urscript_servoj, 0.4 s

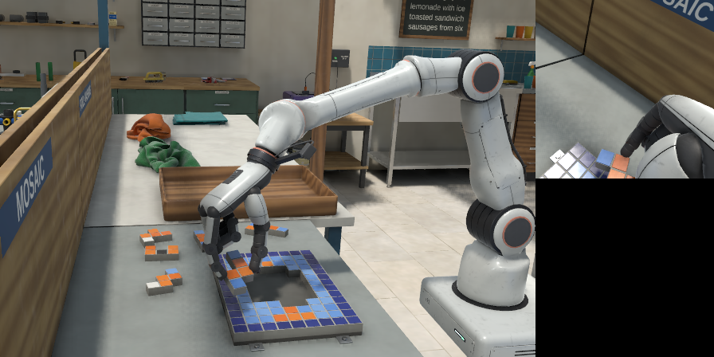R joints -5 14 94 13 47 -34, 684 151 104, -10 20 -98, 96 27 -4, 27, tips 20 33 176, 21 99 177, 9 64 89, -15 61 79, -31 59 72. Torso joints 393. Base. Camera 818 1122 549, -18 -95 -27, -98 18 4
servoj([-0.0829, 0.2513, 1.6493, 0.2265, 0.8249, -0.5904])
rq_move(204)
set_thumb([0.020, 0.033, 0.176])
set_index([0.021, 0.099, 0.177])
set_middle([0.009, 0.064, 0.089])
set_ring([-0.015, 0.061, 0.079])
set_little([-0.031, 0.059, 0.072])
set_torso([0.393])
set_base([0.000, 0.000, 0.0000])

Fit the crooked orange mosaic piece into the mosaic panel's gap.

servoj([-0.0284, 0.2988, 1.5855, 0.3244, 1.0712, -1.0501])
rq_move(232)
set_thumb([0.022, 0.061, 0.169])
set_index([0.025, 0.071, 0.170])
set_middle([0.009, 0.064, 0.090])
set_ring([-0.015, 0.062, 0.079])
set_little([-0.030, 0.059, 0.072])
